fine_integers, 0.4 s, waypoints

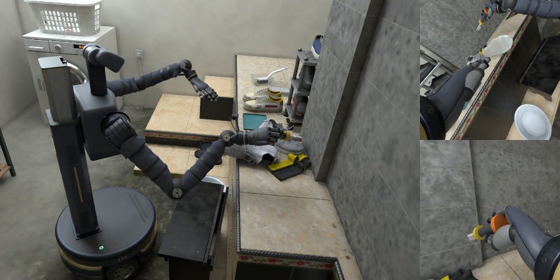R 665 -510 892, 92 -23 -31, 5 -71 70, 11, tips 15 33 123, 24 64 126, 5 54 124, -10 43 56, -22 41 51. L 605 65 817, 6 -19 -98, -32 93 -20, 30, tips 56 -104 74, 27 -144 97, 4 -153 102, -18 -145 97, -40 -123 85. Base. Camera -208 -1320 1564, 46 72 -53, 86 -51 6
66461,-50962,89188,20579,6101,13421,1125,1548,3252,12347,2372,6390,12593,546,5364,12376,-1035,4293,5561,-2194,4139,5064,60492,6542,81660,-5089,30537,-3077,2950,5581,-10392,7435,2700,-14374,9685,414,-15309,10168,-1794,-14537,9703,-3970,-12261,8509,0,0,0

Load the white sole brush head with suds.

66450,-50971,89209,20580,6101,13427,0,2323,6475,10835,1885,3394,11123,611,5321,12336,-1067,4228,5593,-2153,4138,5073,60488,6531,81662,-5090,30537,-3071,2966,5578,-10430,7445,2692,-14371,9690,413,-15375,10190,-1788,-14535,9707,-3964,-12231,8541,-831,-14,359
